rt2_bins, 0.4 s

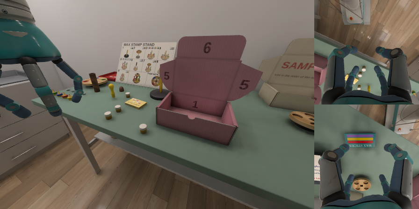R 216 -515 965, 0 1 -100, 73 68 1, 102, tips 0 -58 123, 58 0 123, 0 58 123, -58 0 123. L 353 189 1006, -5 -3 -100, -70 71 1, 60, tips 0 36 123, 36 0 123, 0 -37 123, -37 0 123. Base. Head -3 30. Camera 166 -5 1105, 86 -5 -50, -5 -100 0

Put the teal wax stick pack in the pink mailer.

0 103 115 93 128 128 128 47 128 128 128 128 128 128 128 128 128 128 128 128 128 128 128 128 128 128 135 128 128 128 128 128 128 128 128 128 128 128 128 128 128 128 128 128
